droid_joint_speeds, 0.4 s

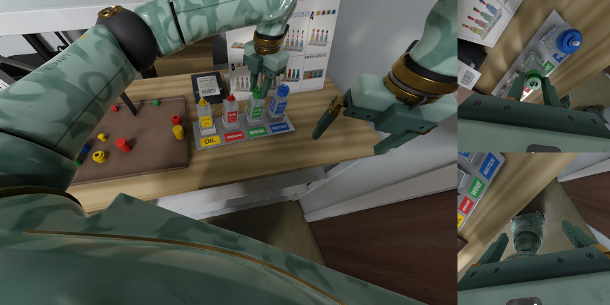R joints 120 43 -95 122 -107 109 -137, 398 -156 201, -1 0 -100, 0 -100 0, 110. L joints 99 13 -83 72 129 -119 67, 566 57 143, -1 -1 -100, -52 -86 1, 35. Torso joints 279. Base. Head 18 60. Camera 154 21 458, 48 15 -87, 31 -95 0

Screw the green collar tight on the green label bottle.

[0.00, 0.00, 0.00, 0.00, 0.00, 0.00, 0.00, 0.00, -0.23, -0.04, 0.38, 0.01, -0.10, -0.35, -1.72, 0.76, 0.001, 0.000, 0.000, 0.000, 0.00, 0.00]
